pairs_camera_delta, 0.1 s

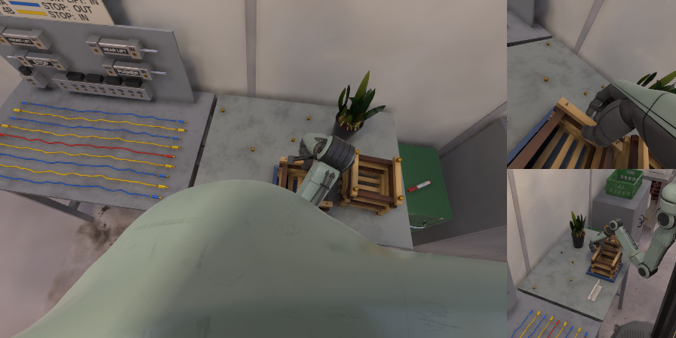R 180 -27 819, -3 51 86, 8 -86 51, 21, tips 21 38 149, 29 79 148, 5 77 145, -14 48 80. Base. Camera 878, 0 -44 -90

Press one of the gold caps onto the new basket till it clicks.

position x=+0 y=+0 z=+0 grip=+8 thumb thumb_x=-1 thumb_y=-6 thumb_z=+0 index index_x=+1 index_y=+2 index_z=+1 middle middle_x=+2 middle_y=+4 middle_z=+3 ring ring_x=+0 ring_y=+0 ring_z=+0
